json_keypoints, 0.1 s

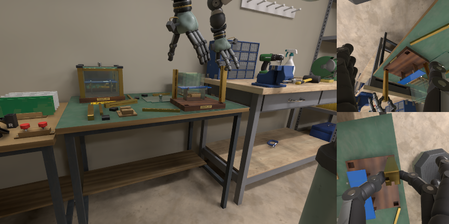R 571 -314 1004, -10 -24 -96, -99 11 7, 17, tips 0 -19 145, 23 79 145, 0 16 146, -23 78 145. L 420 6 1043, 15 -26 -95, 88 47 1, 126, tips 0 76 145, 23 -74 147, 0 -74 147, -23 -74 147. Base. Camera -145 336 1027, 87 -40 -29, -41 -91 3
{"right": {"points": [583.0, -284.4, 1120.3, 589.5, -315.8, 1003.1, 552.5, -311.5, 1005.9], "thumb": [0.0, -19.4, 144.7], "index": [23.0, 78.8, 144.6], "middle": [0.0, 15.7, 146.3], "ring": [-23.0, 78.4, 145.0]}, "left": {"points": [401.6, 37.4, 1157.1, 484.3, 40.4, 1043.6, 355.1, -27.7, 1041.6], "thumb": [0.0, 76.2, 145.1], "index": [23.0, -74.5, 146.7], "middle": [0.0, -74.2, 147.0], "ring": [-23.0, -74.1, 146.6]}, "base": [0.0, 0.0, 0.000]}

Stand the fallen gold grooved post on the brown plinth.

{"right": {"points": [586.4, -282.8, 1118.2, 585.6, -313.4, 1001.6, 563.1, -310.8, 1003.3], "thumb": [0.0, 0.8, 136.0], "index": [23.0, 78.5, 144.7], "middle": [0.0, -15.0, 130.4], "ring": [-23.0, 78.3, 145.1]}, "left": {"points": [402.0, 37.4, 1157.0, 484.6, 40.3, 1043.4, 355.4, -27.7, 1041.6], "thumb": [0.0, 76.1, 145.2], "index": [23.0, -74.4, 146.7], "middle": [0.0, -74.1, 147.0], "ring": [-23.0, -73.3, 146.7]}, "base": [0.0, 0.1, 0.000]}
